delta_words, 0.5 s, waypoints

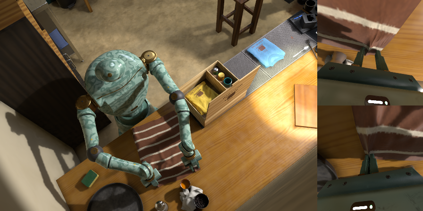R -261 1628 273, 14 98 -17, 81 -1 59, 3. L -20 1634 364, 18 91 -37, 90 0 43, 31. Base. Camera 1650, -13 89 44, 99 15 0

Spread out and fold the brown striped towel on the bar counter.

R right 0 open 2 L left 8 down 5 near 4 close 16 B500500500
